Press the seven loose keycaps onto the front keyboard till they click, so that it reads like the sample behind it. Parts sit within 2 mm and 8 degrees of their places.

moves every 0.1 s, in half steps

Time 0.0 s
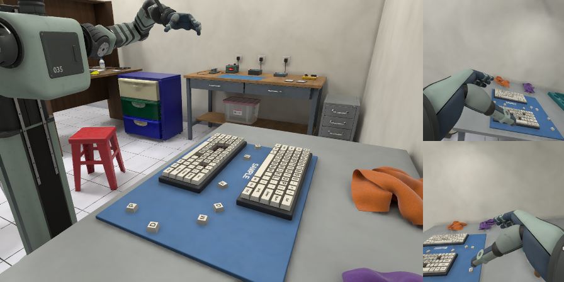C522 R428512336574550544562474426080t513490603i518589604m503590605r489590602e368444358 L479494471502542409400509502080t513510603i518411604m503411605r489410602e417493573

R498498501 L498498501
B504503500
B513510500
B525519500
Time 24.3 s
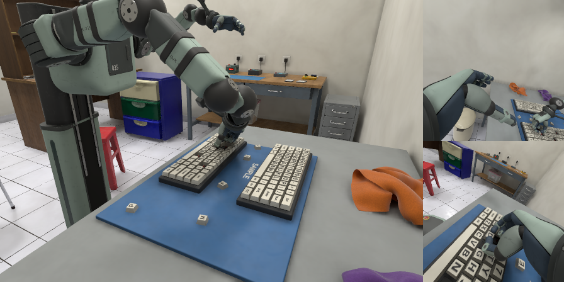C522 R508571414459589520543500590005t515525591i515549592m505537560r492534554e468490388 L518494501501542409400509503080t513510603i518411604m503411605r489410602e447503591

hold
Rt500498500i500502500
Rt499496500i499506500m500500501r500500501
Rt499493501i499509500m500500502
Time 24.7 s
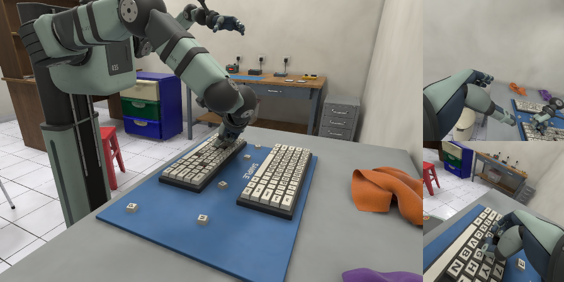C522 R508571414459589520544500590008t515523591i515551592m505537560r492534554e468490388 L518494501501542409400509503080t513510603i518411604m503411605r489410602e447503591

Rt499496500r500500502
Rt500499500
hold
hold
hold
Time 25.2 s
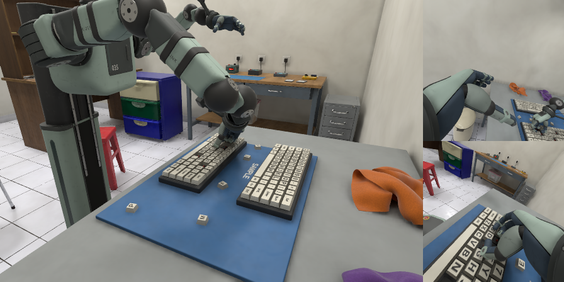C522 R508571414459589520544500590015t514520591i514559592m505537562r492534555e468490388 L518494501501542409400509503080t513510603i518411604m503411605r489410602e447503591

R496492500
R497482499
R505466496499500498500
R515458489498500496500
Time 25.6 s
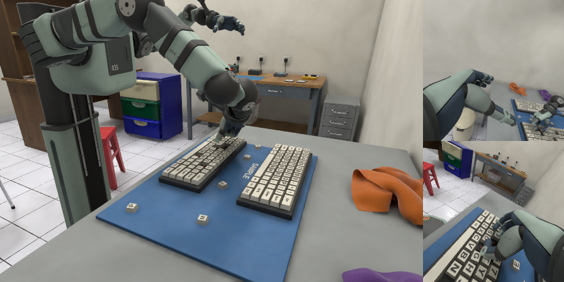C522 R509566414459589519544500590015t514520591i514559592m505537562r492534555e467487388 L518494501501542409400509503080t513510603i518411604m503411605r489410602e447503591

R533468476497500493500
R549490467495502489500
R557518461495500489500
R557536461495500489500
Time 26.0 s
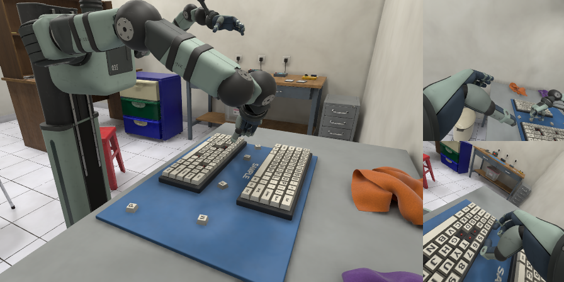C522 R520566407466593516543501590015t514520591i514559592m505537562r492534555e467496383 L518494501501542409400509503080t513510603i518411604m503411605r489410602e447503591

R542538468496502491500
R528530479497502493500
R515522489498500495500
R505514496498500496500
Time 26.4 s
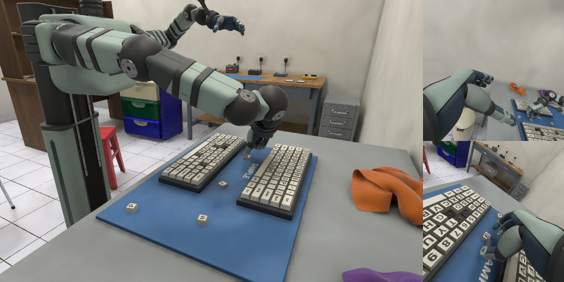C522 R527572403470594514544500590015t514520591i514559592m505537562r492534555e466511383 L518494501501542409400509503080t513510603i518411604m503411605r489410602e447503591

R499508498
hold
hold
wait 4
R496498502
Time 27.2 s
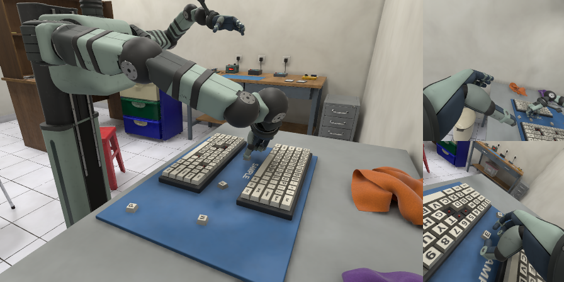C522 R527573402471595514544500590015t514520591i514559592m505537562r492534555e466512383 L518494501501542409400509503080t513510603i518411604m503411605r489410602e447503591

hold
hold
hold
R494504505
R493510510
